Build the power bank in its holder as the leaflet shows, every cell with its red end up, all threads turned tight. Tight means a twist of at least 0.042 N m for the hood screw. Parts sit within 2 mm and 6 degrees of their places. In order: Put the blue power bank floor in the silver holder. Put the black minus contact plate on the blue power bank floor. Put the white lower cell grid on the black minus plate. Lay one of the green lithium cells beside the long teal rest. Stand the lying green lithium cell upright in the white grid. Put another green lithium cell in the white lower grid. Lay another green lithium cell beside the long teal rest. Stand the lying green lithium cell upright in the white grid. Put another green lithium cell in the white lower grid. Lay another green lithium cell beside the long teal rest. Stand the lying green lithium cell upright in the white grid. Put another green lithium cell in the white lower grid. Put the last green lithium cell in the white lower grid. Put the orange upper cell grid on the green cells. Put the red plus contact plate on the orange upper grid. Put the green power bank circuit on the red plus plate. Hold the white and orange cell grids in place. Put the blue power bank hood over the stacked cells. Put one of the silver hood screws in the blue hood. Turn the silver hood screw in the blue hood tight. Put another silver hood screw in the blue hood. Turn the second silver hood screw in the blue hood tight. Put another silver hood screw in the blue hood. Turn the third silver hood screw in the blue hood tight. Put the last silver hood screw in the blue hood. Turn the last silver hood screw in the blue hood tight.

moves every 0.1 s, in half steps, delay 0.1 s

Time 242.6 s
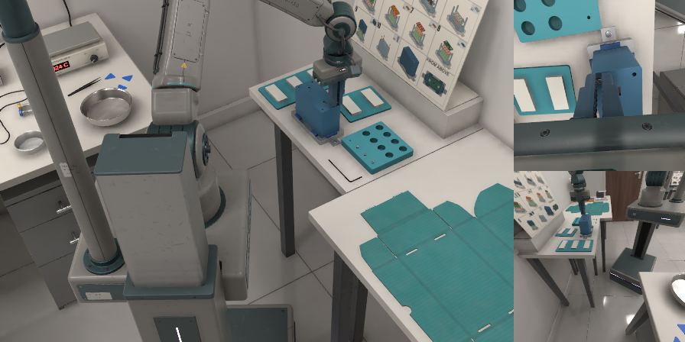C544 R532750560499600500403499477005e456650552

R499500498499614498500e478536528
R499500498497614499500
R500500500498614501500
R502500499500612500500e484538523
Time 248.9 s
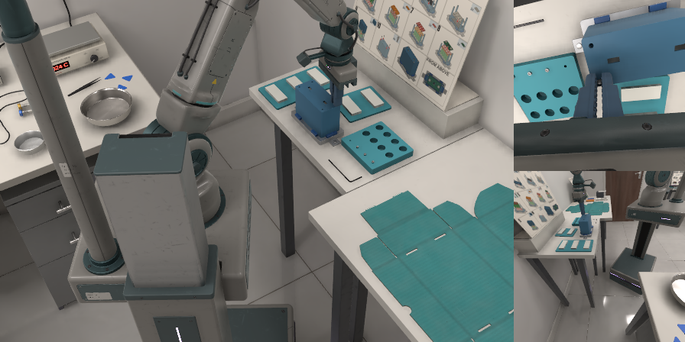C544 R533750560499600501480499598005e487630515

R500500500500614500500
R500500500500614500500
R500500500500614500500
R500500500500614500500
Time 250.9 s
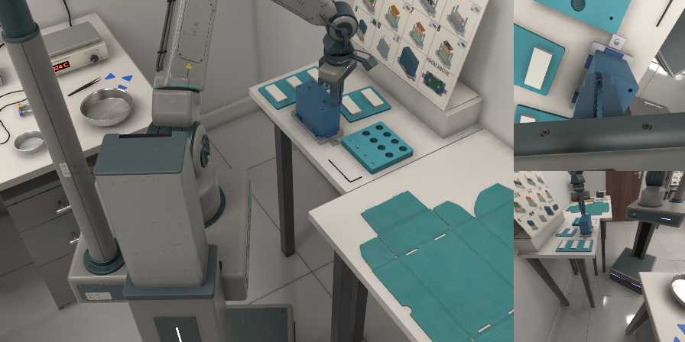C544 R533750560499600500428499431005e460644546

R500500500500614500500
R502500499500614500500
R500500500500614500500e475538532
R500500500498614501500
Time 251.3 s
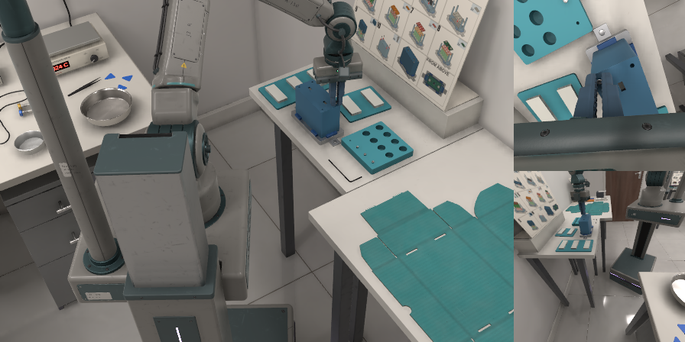C544 R533750560499600501400499507005e455651552

R500500500498614501500
R500500500497612499500
R500500500499614498500
R500500500500614500500e482540524
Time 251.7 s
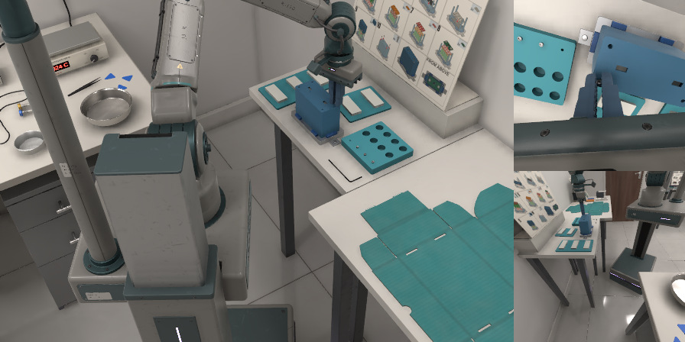C544 R533750560499600500437499578005e451658557

R500500500500588500500
R500498500500544500500
hold
R500500500500502500500
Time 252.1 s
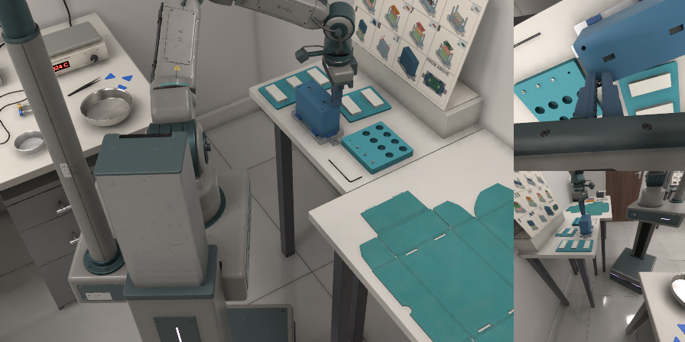C544 R533750560500600501483499599005e450662560

hold
hold
R500500500500452500510
R500500500500406500506
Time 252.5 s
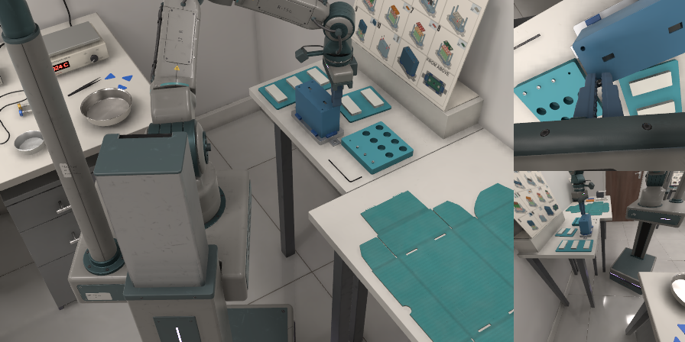C544 R533750560500600501480499598005e450661559

R500500500500388500500e513466481
R499498498500386500500
R499500498500386500500
R502500499500386500500e519466474
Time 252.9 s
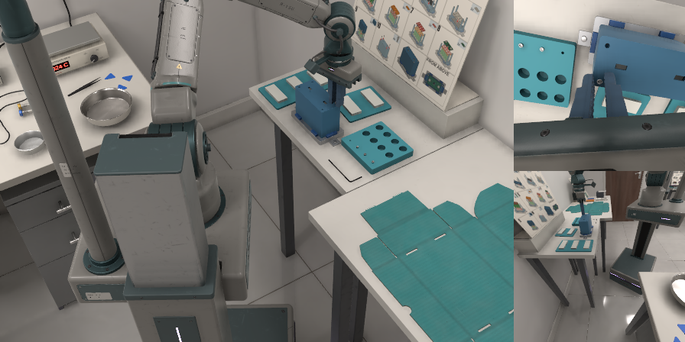C544 R532750560499600501415499553011e454653554

R502500499500386500500
R498498501500384500500
R499498498500386500500e520466473
R500500500500386500500
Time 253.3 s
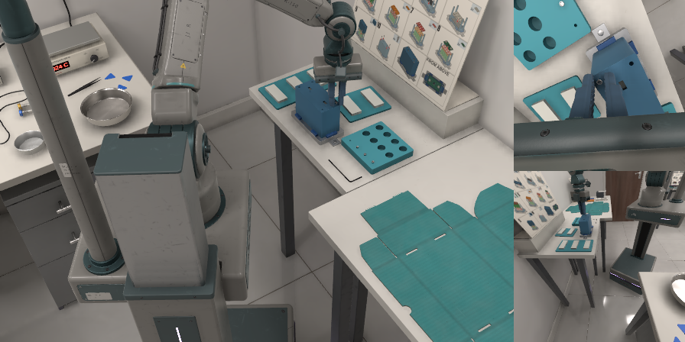C544 R532750560500600500404500473011e458646548

R500500500500386500500
R500500500501386502500
R499498498501386502500e525476468
R500500500500386500500
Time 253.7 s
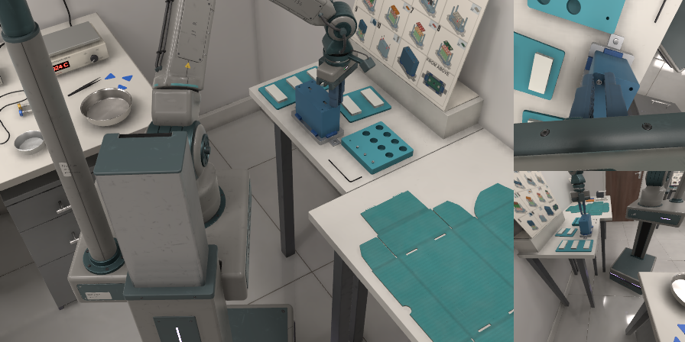C544 R533750560499600500455500411011e463640542

R500500500500386500500
R502498499500386500500
R502500499500386500500
R500500500500386500500
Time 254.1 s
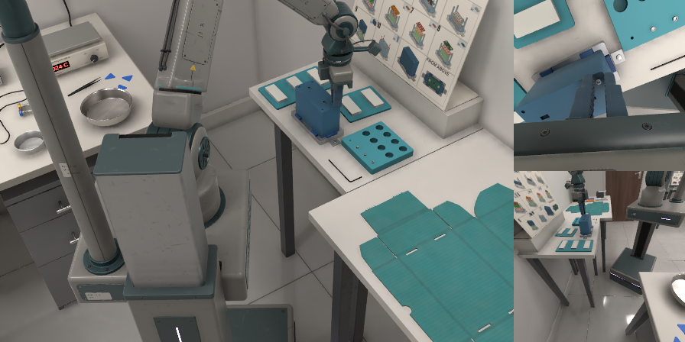C544 R533750560500600500535500406011e469635535

R498500501500386500500e522486472
R500498500500386500500
R500498500500386500500
R502500499500386500500
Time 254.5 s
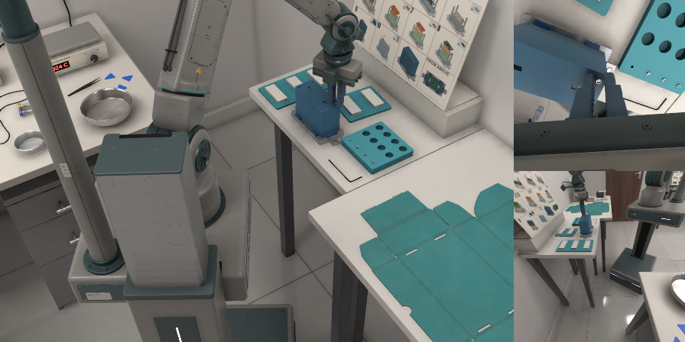C544 R533750560500600500593500463011e474632528

R500500500501386502500
R500500500500386500500
R500500500500386500500e519494475
R498500501500386500500
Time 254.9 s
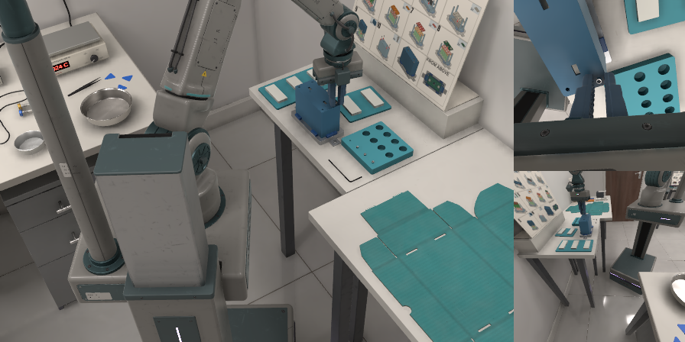C544 R533750560500600500590500544011e480631522

R498500501500386500500
R502498499500386500500
R502500499500386500500
R500500500500386500500
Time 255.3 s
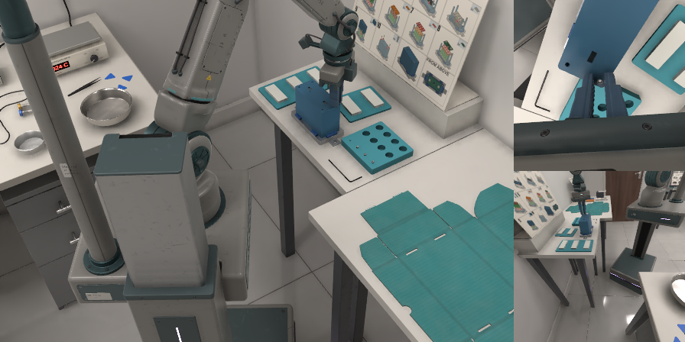C544 R533750560500600500528500596011e485630517

R498500501501386502500
R500500500501392502500
R500500500500432500500
R500500500500474500500
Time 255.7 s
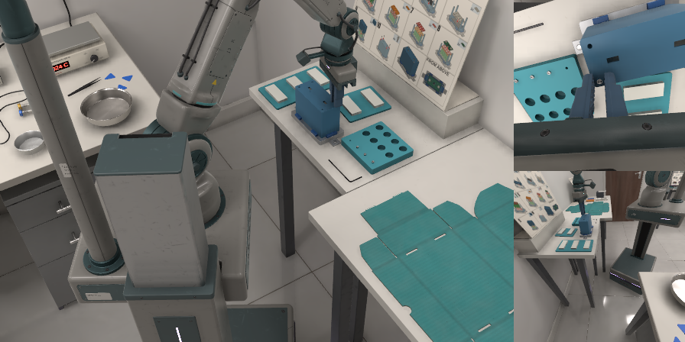C544 R533750560499600500452499588011e490630512

hold
hold
R500500500500502500495
hold
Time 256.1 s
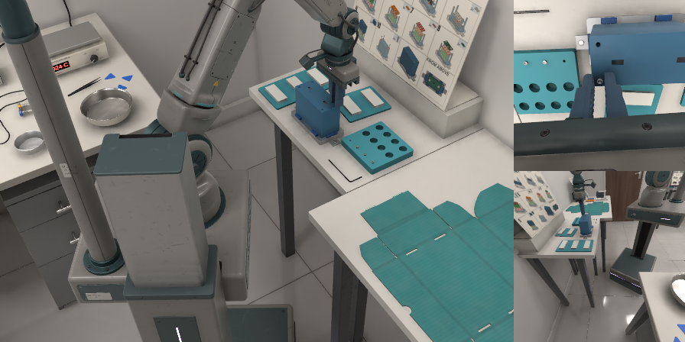C544 R533750560499600500448499585011e490630512

R499500498500500500497
hold
hold
hold
R499500498500546500500
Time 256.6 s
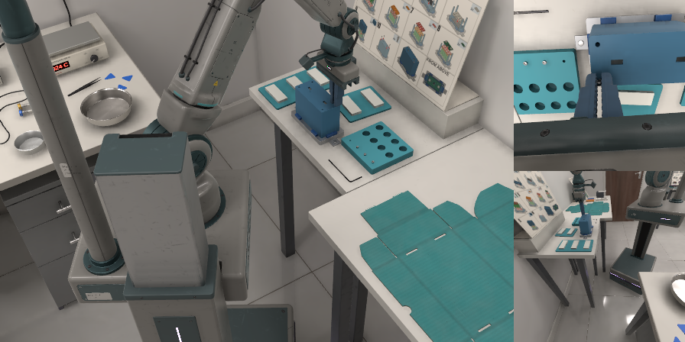C544 R533750560499600501448499586005e490630512

R499500498500594500500
R500500500500614500500
R500500500500614500500
R500500500498614501500
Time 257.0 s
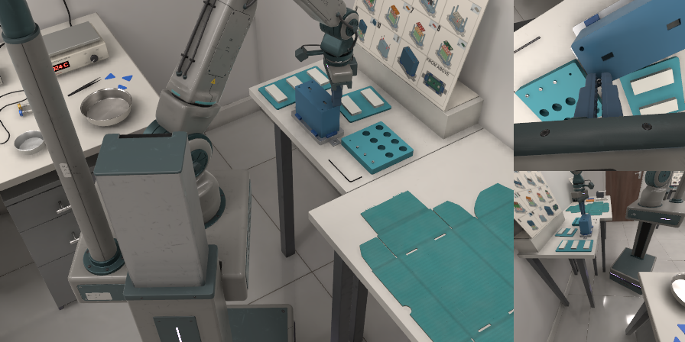C544 R533750560499600501509499600005e486630516

R500500500497614499500
R500500500497614499500
R500500500500614500500e473504532
R500500500500614500500
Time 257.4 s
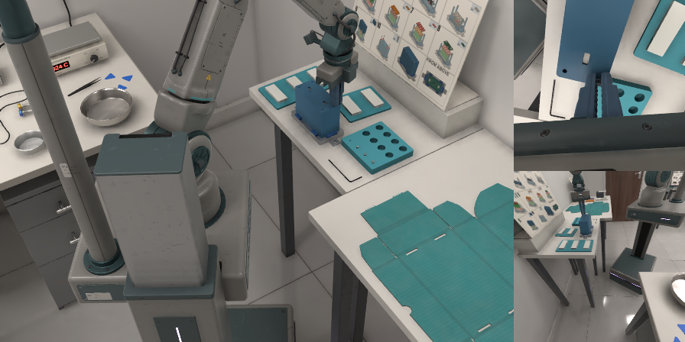C544 R533750560500600500580500561005e480631522

R500500500500614500500
R500500500500614500500
R500500500500614500500
R500500500499614498500
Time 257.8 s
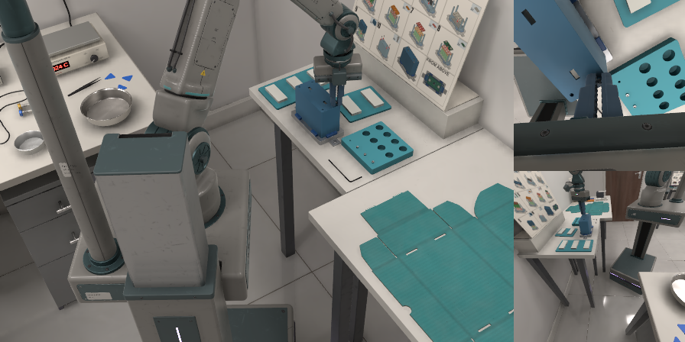C544 R533750560499600500598501482005e475632527

R500500500497614499500
R500500500500614500500e472516535
R502500499500614500500
R500500500500614500500
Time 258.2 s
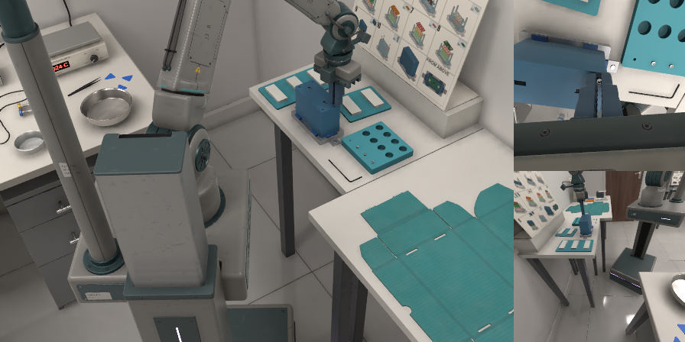C544 R533750560499600500553500415005e469635534

R502500499500614500500
R499500498500614500500
R499500498499610498500
R502500499497584499500
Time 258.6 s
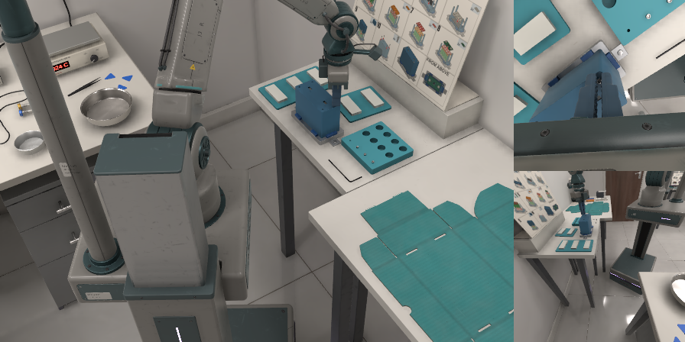C544 R532750560499600501473500404005e464639540

R502500499498556501500e485518520
R500500500500540500500
R499500498500538500500
R499500498500538500500
